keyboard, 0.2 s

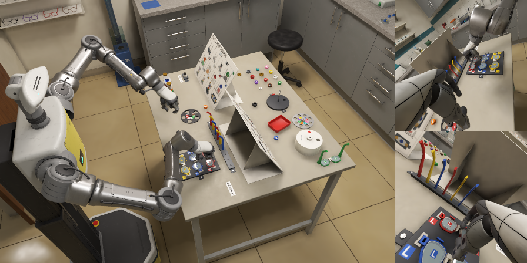R -42 1267 962, 1 100 1, 95 -1 31, 13, tips 16 30 122, 17 71 126, 7 47 80, -11 44 71. L -222 1146 1191, 0 100 -1, -90 0 44, 15, tips 16 -29 122, 18 -72 123, 7 -47 80, -11 -44 71. Base. Camera 1298, -5 74 67, 100 7 0

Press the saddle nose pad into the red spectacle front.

R> r5 z5 index 0 1 -1
